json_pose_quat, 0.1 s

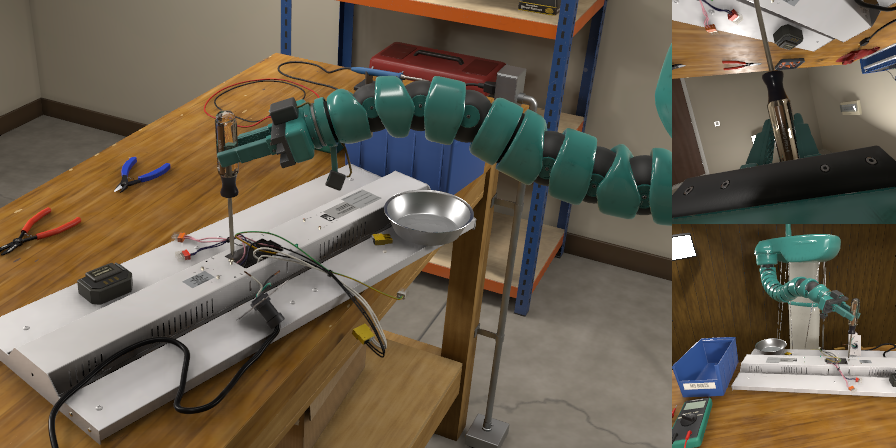R 570 597 231, 27 90 -34, -96 29 0, 25. Camera -632 850 808, 82 -29 -49, -31 -95 3
{"arm": {"position": [0.570, 0.597, 0.231], "rotation": [0.461, -0.488, 0.658, 0.341], "gripper": 0.025}}

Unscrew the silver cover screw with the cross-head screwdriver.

{"arm": {"position": [0.571, 0.599, 0.231], "rotation": [0.497, -0.405, 0.714, 0.279], "gripper": 0.000}}
